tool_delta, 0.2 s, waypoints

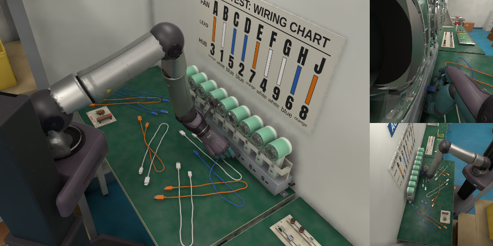R 184 879 850, 53 80 28, 46 0 -89, 17, tips 17 24 106, 17 70 107, 6 44 74, -10 41 64, -21 39 58. Base. Camera 901, 1 66 75, 100 -1 0

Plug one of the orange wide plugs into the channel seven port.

R489502465500500500499t500500500i500499500m500500500r500500502l500500501 B500500500
